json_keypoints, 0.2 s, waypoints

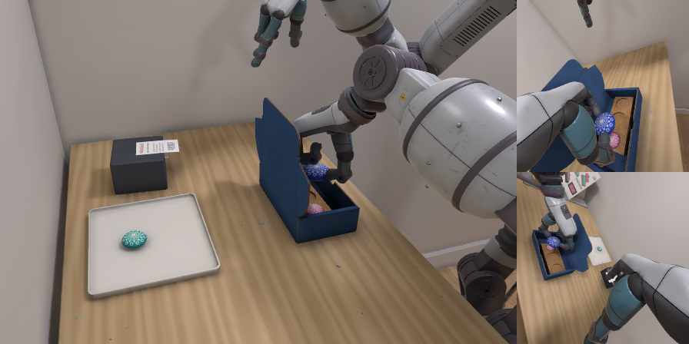R 615 -172 1058, 13 -20 -97, 57 81 -9, 86, tips 21 -14 152, 22 129 153, 8 55 93. L 533 79 888, 0 0 -100, -88 48 0, 25, tips 25 -27 133, 25 -89 136, 9 -55 79. Base. Camera 601 812 1321, 5 -86 -50, -100 -6 1
{"right": {"points": [599.3, -148.1, 1174.6, 584.5, -215.2, 1062.9, 645.1, -129.3, 1053.2], "thumb": [21.4, -13.9, 151.8], "index": [21.9, 129.4, 152.6], "middle": [8.5, 54.7, 93.1]}, "left": {"points": [532.4, 79.2, 1008.4, 512.8, 90.1, 888.4, 552.6, 68.6, 888.5], "thumb": [24.9, -26.5, 133.4], "index": [24.8, -88.9, 135.6], "middle": [8.8, -55.5, 79.2]}, "base": [0.0, 0.0, 0.000]}

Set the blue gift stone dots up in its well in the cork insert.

{"right": {"points": [599.5, -148.1, 1174.9, 583.8, -214.6, 1063.0, 645.1, -129.4, 1053.5], "thumb": [21.2, -13.5, 151.9], "index": [22.8, 129.6, 152.5], "middle": [8.0, 54.4, 93.4]}, "left": {"points": [546.0, 50.8, 1000.2, 533.8, 58.6, 880.1, 560.2, 44.1, 880.3], "thumb": [24.9, -33.4, 131.6], "index": [25.9, -81.2, 133.4], "middle": [8.8, -55.5, 79.1]}, "base": [0.5, 0.2, 0.000]}
